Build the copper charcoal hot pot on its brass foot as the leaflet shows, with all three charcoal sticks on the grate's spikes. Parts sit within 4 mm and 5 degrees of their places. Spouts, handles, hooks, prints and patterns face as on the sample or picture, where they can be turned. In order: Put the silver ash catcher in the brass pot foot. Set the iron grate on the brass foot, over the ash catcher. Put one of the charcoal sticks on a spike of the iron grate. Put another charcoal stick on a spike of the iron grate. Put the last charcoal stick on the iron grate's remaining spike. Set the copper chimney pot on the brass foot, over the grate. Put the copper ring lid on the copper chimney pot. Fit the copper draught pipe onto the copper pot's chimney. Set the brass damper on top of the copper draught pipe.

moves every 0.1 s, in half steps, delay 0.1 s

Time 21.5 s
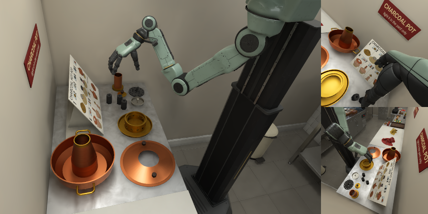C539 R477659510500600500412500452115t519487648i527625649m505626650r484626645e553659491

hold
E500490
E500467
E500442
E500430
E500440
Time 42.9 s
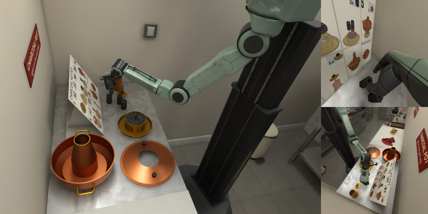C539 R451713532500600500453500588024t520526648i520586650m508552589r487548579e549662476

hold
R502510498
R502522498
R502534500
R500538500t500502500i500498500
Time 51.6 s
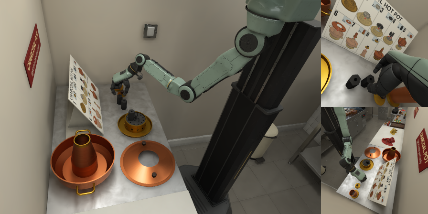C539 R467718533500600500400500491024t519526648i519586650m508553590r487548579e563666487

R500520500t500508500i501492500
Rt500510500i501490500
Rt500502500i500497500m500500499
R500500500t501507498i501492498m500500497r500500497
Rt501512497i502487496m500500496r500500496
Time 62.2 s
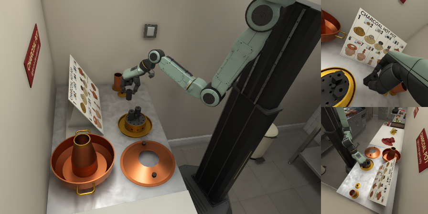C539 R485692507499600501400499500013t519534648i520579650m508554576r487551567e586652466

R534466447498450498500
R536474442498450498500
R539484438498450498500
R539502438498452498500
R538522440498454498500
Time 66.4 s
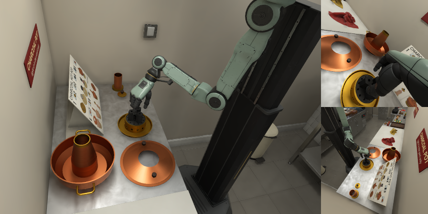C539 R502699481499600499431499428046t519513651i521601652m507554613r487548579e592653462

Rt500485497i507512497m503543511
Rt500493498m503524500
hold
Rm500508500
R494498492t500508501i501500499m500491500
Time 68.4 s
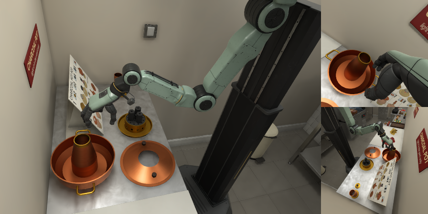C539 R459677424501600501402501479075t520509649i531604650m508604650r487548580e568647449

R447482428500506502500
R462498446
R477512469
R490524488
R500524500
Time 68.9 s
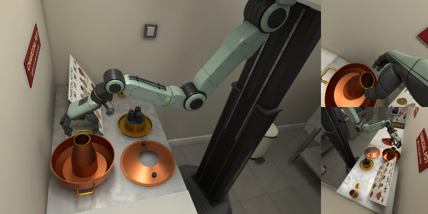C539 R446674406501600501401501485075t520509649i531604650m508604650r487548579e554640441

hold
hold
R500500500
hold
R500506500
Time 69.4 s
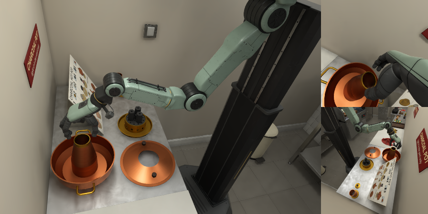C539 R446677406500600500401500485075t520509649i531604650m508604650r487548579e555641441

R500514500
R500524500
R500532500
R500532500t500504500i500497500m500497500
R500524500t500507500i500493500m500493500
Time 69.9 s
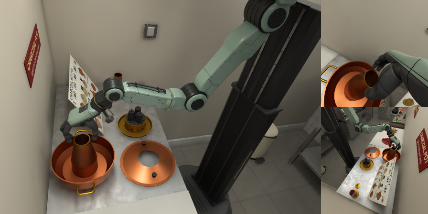C539 R446683406500600500401500485075t520509649i531604650m508604650r487548579e556641441

R500514500t500510500i500490500m500490500
Rt500511500i500489500m500489500
Rt500510500i500489500m500489500
Rt500509499i499496499m500496499r500500499
Rt501522496i499491498m500491497r500500496
Rt502534492i498486497m500486495
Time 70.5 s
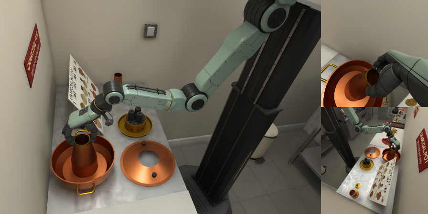C539 R446686406500600500401500485059t520516649i531594650m508595651r487548579e556642441

Rt502532493r500500496
Rt502533493i498481498m500482496r500500497
Rr500500497
Rr500501497
hold
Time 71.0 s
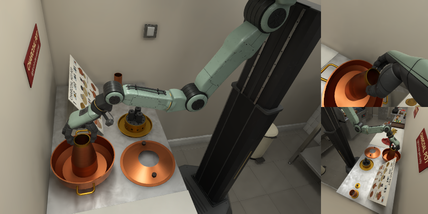C539 R446686406500600500401500485057t520518649i531594650m508595650r487549573e556642441

Rt502534492r500501497
R500498500
R500496500r500501497
R500494500
R502488500
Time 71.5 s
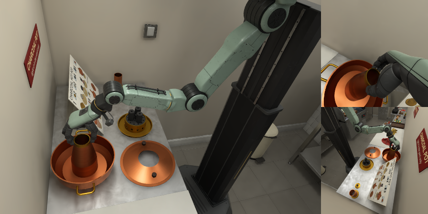C539 R446686406500600500401500485057t520518649i531594650m508595650r487550569e556642441

R502482500r500501499
R506470500
R510454498
R520442497
R528428499
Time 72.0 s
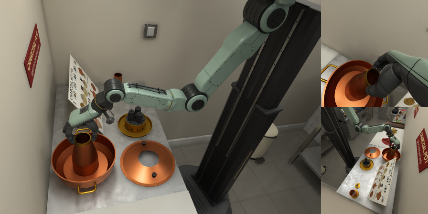C539 R447682406500600500401500485057t520518649i531594650m508595650r486551568e557642441

R540424502
R548424506
R557430514
R563434523
R568440535
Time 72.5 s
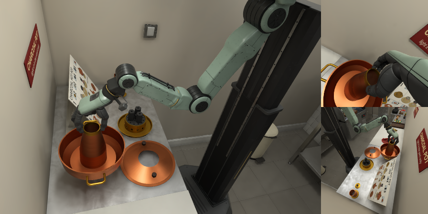C539 R459665407499600500401499485057t520518649i531594651m508595650r486551568e562644442

R568450545
R564460555
R561466566
R555474574
R551480578
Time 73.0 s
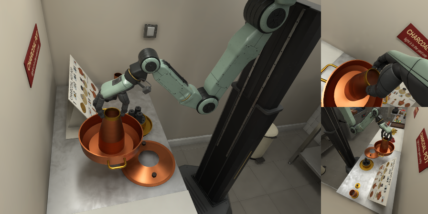C539 R476655420499600500401499485057t520518649i531594651m508595650r486551568e573649448

R547482582
R544482584
R540484586
R536486589
R530484591
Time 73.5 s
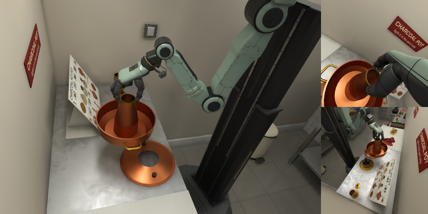C539 R489652443500600500401500485057t519518649i531594651m508595650r486551568e583651455

R524484593
R520486593
R518488589t504534492
R515490581
R511496574502498500500
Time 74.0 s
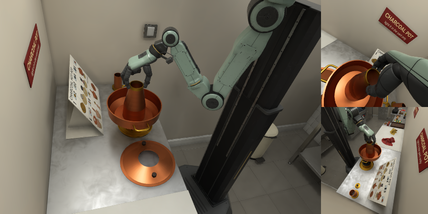C539 R495650468500600499401500485057t520518649i531594651m508595650r486551568e585652461

R509500562
R508502548
R505502532
R503502520
R502498510
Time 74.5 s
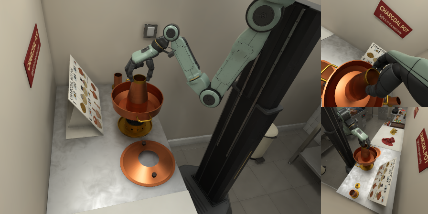C539 R497653484500600500401500484057t521518649i531594651m508594650r486551568e584651464

R502496502
hold
hold
hold
R502490500
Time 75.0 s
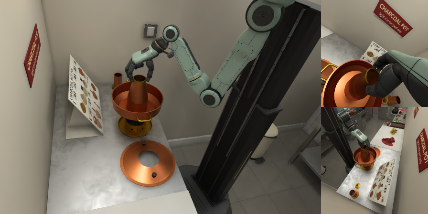C539 R497654485500600500401500484057t521518649i531594651m508594650r486551568e585651464

hold
R504490500
hold
hold
Rt501534492
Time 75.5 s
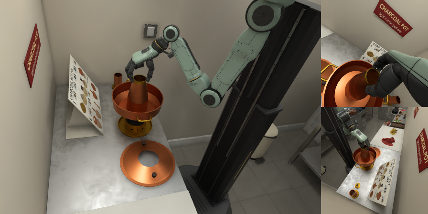C539 R497654485500600500401500484057t521518649i531594651m508594650r486551568e585652464

hold
hold
R502492500
R502496500
R502504498
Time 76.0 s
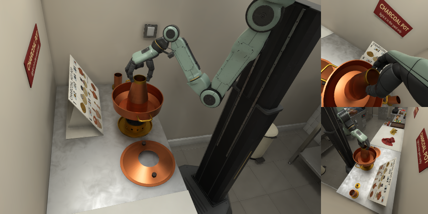C539 R497654485500600500401500484057t520518649i531594651m508595650r486551568e585652464

R502512498
R500522498
R500530500
R502534500
R502536500
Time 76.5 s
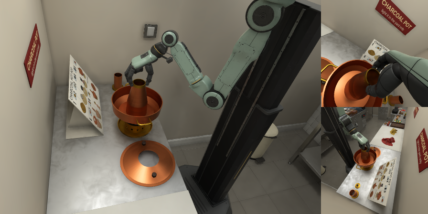C539 R497661485500600500401500484057t520518649i531594651m508595650r486551568e589652462

R502532500
R502526500
R502518498
R504510498
R502500500
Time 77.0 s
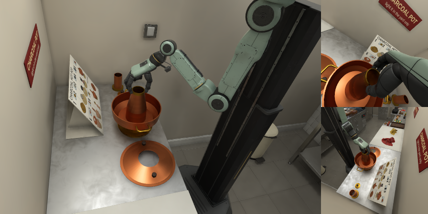C539 R497672485500600500401500484057t520518649i531594651m508595650r486551568e594653459

hold
hold
hold
hold
R502500500t501518498i499491499m500491498
Rt501500500i500499500m500499500
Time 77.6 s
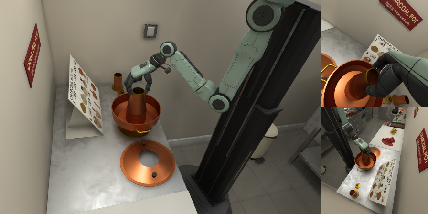C539 R497673485500600500401500484057t520518649i531594651m508594650r486551568e595653459

R502498500t500499500i500501500m500501500
hold
Rt500500499i500501500m500501500
Rt500499500i500501500
Rt500496500i500505500m500505500r500500501
Rt500493500i499508499m500508499r500498505
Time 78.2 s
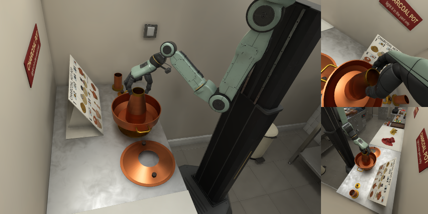C539 R497673485500600500401500484063t520515649i531597651m508597651r486551568e595653459

Rt500495500i499506499r500499506
Rt500498500i500502500m500502500r500499506
Ri500499500m500498500r500499506
Rr500499506
Rr500499504
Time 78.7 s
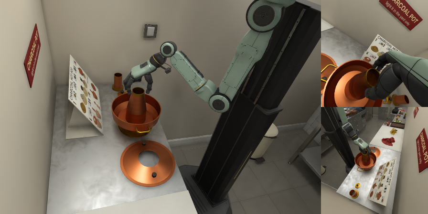C539 R497673485500600500401500484073t520510649i531602650m508603650r487549576e595653459

R500500498
Rr500500501
Rr500500501
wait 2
R500484500500496500500
R500466496500490498500t500502500i500498500m500498500
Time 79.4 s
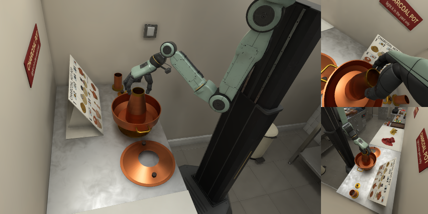C539 R497673485500600500401500483073t520510649i531602650m508602650r487549580e595653459

R505458482500486496500t500501500i501500500m500499500
R513462463500482496500t500508500i500496500m500496500r500500499
R519482437502474494500t500501500i500499500m500499500r500499500
R527504415502464492500t500502500m500499500
R532524405502458492500t500510499i500494500m500494499r500500498
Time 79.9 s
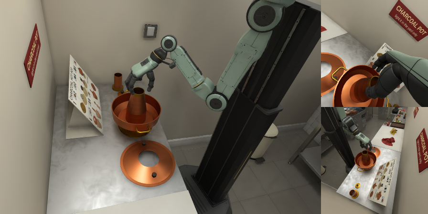C539 R501665474504600502407504465066t520514649i531599650m508599650r487548580e591653460

R532538403504452492500t500501500i500499500m500498500r500501500
R530546407506448492500t500504500i500497500m500497500r500501500
R530550411506448492500t500495500i500501500m500502500r500500501
R530552413506448492500
R529552415506446492500i500501500
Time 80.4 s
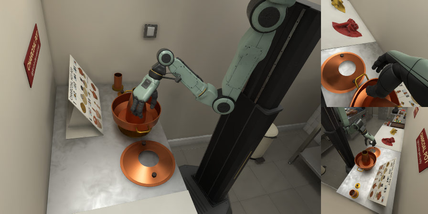C539 R510676449509599511434514426060t520517649i531597650m508597650r487549579e597653457

R529552417506446494500
R529554417508448496500
R529554417508448496500
R531554415508448496500
R532554409508448498500
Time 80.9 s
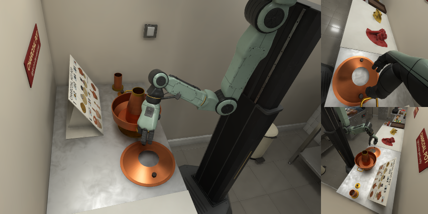C539 R517691426505597524479525405063t520515648i531597650m508598649r487548579e597653455

R534554405508448500500
R534556407506454500500
R534560411506460502500
R527564427504466502500
R520564449502476500500
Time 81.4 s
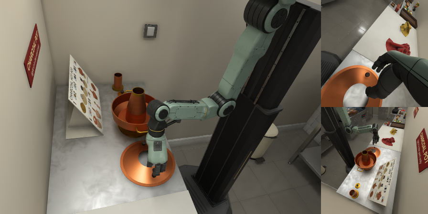C539 R526706401493594533521534408063t520515648i531597650m508598649r487548579e594653451

R511554474498488500500
R502538492
R500520500
hold
hold
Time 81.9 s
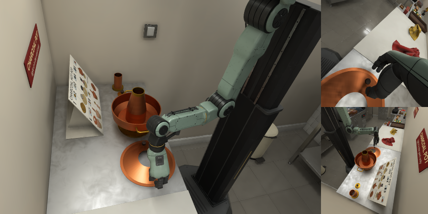C539 R528717396490594533529534411063t520515648i531597650m508598649r487548579e592653450

hold
R498514500
R498528500
R500540500
R500548500t500502500i500498500m500499500
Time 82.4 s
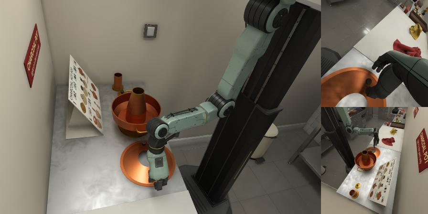C539 R528721396490594532529534410063t520515648i531597650m508598649r487548579e592653450

R500540500t500506500i500495500m500495500
R500526500t500509500i500491500m500492500
R500512500t500511500i500490500m500490500
Rt500499500i500500499m500501500
Rt500507499i499498499m500500499r500500499
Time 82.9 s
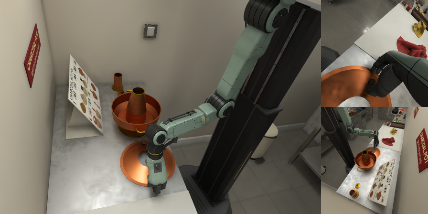C539 R528729396490594532529534410051t520520649i531590650m508590650r487548579e591653449

Rt501515498i499495499m500496499r500500496
Rt501521496i499491499m500492498
Rr500500496
Rt501522496i499489499m500489498r500500497
Rr500500497
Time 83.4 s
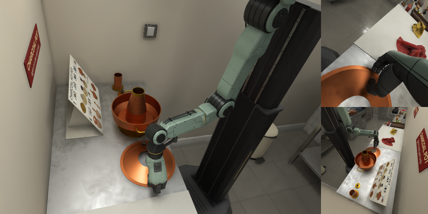C539 R528729396490594531529533410047t520523648i530588649m508592649r487549575e592653449

Rr500501497
R500498502r500501497
R500492502504498502500
R500482500r500501497
R500474498
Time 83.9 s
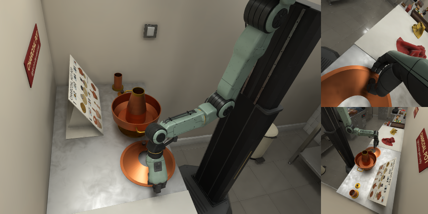C539 R528728396490594531529533410047t520524649i530588650m508592650r487550571e592653450

R500476500
R500482500r500501498
hold
hold
hold
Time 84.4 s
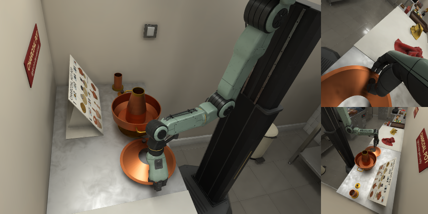C539 R528724396490594531529533410047t520524649i530588650m508592650r486551567e592653450

R500496500504500502500
R500496498504502502500
R501490486504506502500
R501482472504510500500
R500468454504516500500
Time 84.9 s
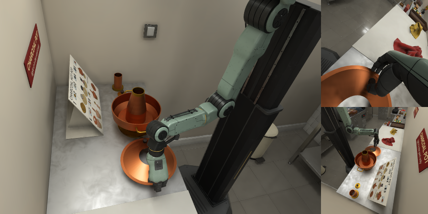C539 R528722394490594533526534410047t520524649i530588650m508592650r486551567e592653449

R500458442504524502500
R498446440502532502500
R494434446502534500500
R489428464502536500500
R483426483502538502500
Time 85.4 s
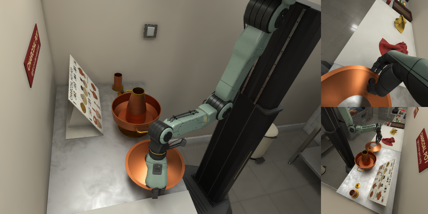C539 R527708379500594534501534406047t520524649i530588650m508592650r486551567e588652444

R476428503502538500500
R471430521502538500500
R465434535502538500500
R462440544504536500500
R458448550504536500500
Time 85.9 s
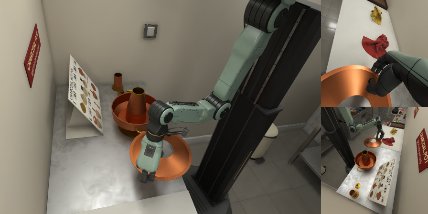C539 R520690384511594531466533412047t520524649i530588650m508592650r486551567e585651443

R456452554504536500500
R456454558504536500500
R455458562504538498500
R455462566504538498500
R453462566504536500500
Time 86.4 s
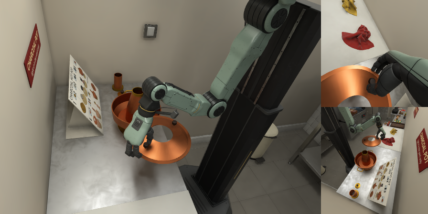C539 R508677400522595524437533430047t520524649i530588650m508592650r486551567e581650445

R453466568504536500500
R451468570504536498500
R451470570504536498500
R453470570504538498500
R455474572504538498500
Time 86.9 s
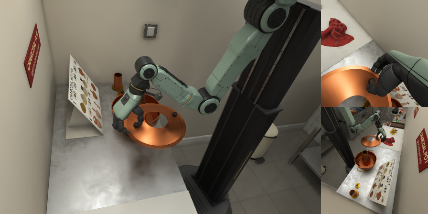C539 R495668419529595515416532457047t520524649i530588650m508592650r486551567e573649447

R455476572502536500500
R455478574502536500500
R457478574502536498500
R459480574502536498500
R461482574502538498500
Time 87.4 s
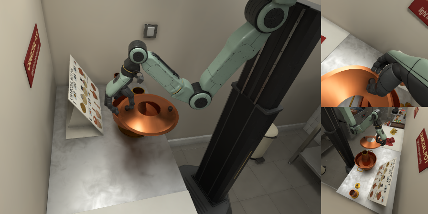C539 R482663439532595504406532489047t520524649i530588650m508592650r486551567e564646451

R463484576502538498500
R465486578502536498500
R469486579502536498500
R473490579502536498500t501519496i499490498m500487496
R479492581502536498500
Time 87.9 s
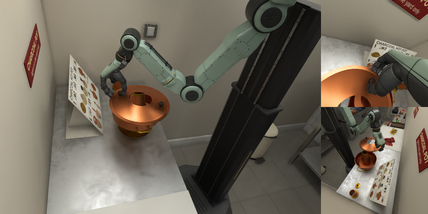C539 R473659460531595492408532524047t520524649i530588650m508592650r486551567e556643457

R485492585502538498500
R492494588500538500500
R502498592500536500500
R514504594500536498500
R524508591500538498500
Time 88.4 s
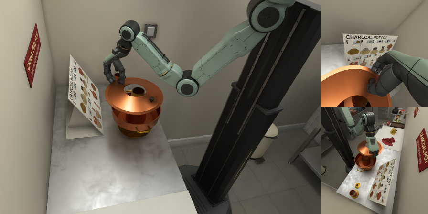C539 R470659484525595482422531555047t520524649i531588650m508592650r486551567e553640465

R536514591500538498500
R544520586500536498500
R545532570500534498500
R542544552500532498500
R537560534498534498500
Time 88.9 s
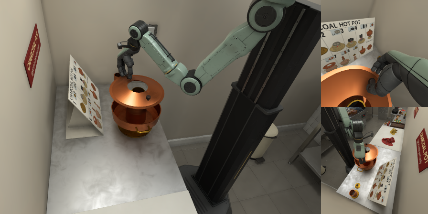C539 R480666507517595475446530579047t520524649i531588650m508592650r486551567e559643472

R535570521498534498500
R533574513500532498500
R526570509500528498500
R516552505498518500500
R506532502t499520496
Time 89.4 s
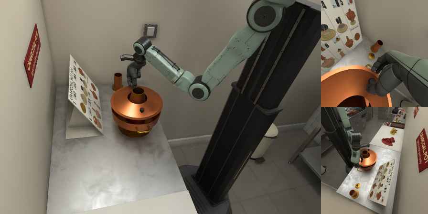C539 R488685512509595471472530591047t521524649i531588650m508592650r486551567e570647469

R502514500
R502502498498500498500
hold
R500496500496500498500
R500498500494500498500
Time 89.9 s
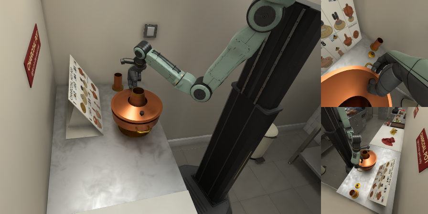C539 R489688512509595471473530591047t519524649i531588650m508592650r486551567e572648469

hold
R500496500
R500496500496500498500
hold
R500500500496500498500
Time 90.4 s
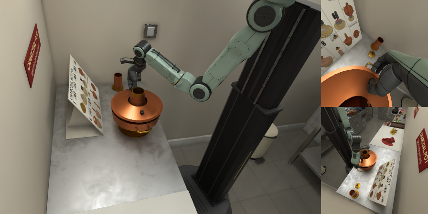C539 R489688512509595469473532591047t519524649i531588650m508592650r486551567e572648469

R500506502494502498500t502520496
R500512502494502498500
R500518502
R500516502496502498500
R502512500
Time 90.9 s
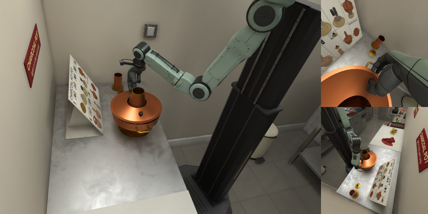C539 R489692512510594468475534591047t520524649i531588650m508592650r486551567e571648470

R502506500
hold
R500498500
hold
hold
R500496500498498498500
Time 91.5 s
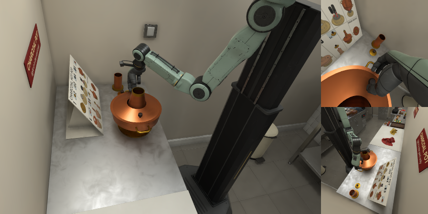C539 R489694512510594467475534591047t520524649i531588650m508592650r486551567e571648470

R502494500
R502496500498498498500
R502500500498496500500
R500500500
hold
